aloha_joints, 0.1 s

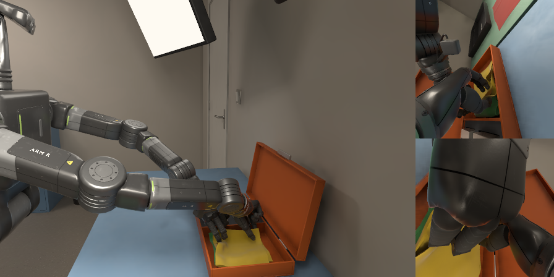R joints 70 10 -60 26 98 -43 -89, 723 -109 821, 44 0 -90, 27 95 13, 20, tips 15 29 124, 24 64 125, 7 64 125, -10 41 66, -21 39 60. L joints 77 4 -98 58 63 -25 -10, 617 -111 820, 44 0 -90, -28 95 -14, 20, tips 15 -29 124, 24 -64 125, 7 -65 125, -10 -41 65, -22 -39 60. Torso joints 289. Base. Camera 478 -867 1267, 14 97 -19, 99 -14 0
[1.337, 0.066, -1.715, 1.019, 1.100, -0.433, -0.180, 0.21, 0.015, -0.029, 0.124, 0.024, -0.064, 0.125, 0.007, -0.065, 0.125, -0.010, -0.041, 0.065, -0.022, -0.039, 0.060, 1.218, 0.171, -1.051, 0.449, 1.717, -0.757, -1.559, 0.21, 0.015, 0.029, 0.124, 0.024, 0.064, 0.125, 0.007, 0.064, 0.125, -0.010, 0.041, 0.066, -0.021, 0.039, 0.060, 0.289, 0.000, 0.000, 0.000]

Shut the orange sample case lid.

[1.358, 0.124, -1.703, 1.115, 1.056, -0.466, -0.127, 0.21, 0.015, -0.029, 0.124, 0.024, -0.064, 0.125, 0.007, -0.065, 0.125, -0.010, -0.040, 0.066, -0.021, -0.039, 0.059, 1.230, 0.248, -1.159, 0.615, 1.721, -0.727, -1.412, 0.21, 0.015, 0.029, 0.125, 0.024, 0.065, 0.126, 0.007, 0.065, 0.126, -0.010, 0.040, 0.066, -0.021, 0.039, 0.060, 0.291, 0.000, 0.000, 0.000]
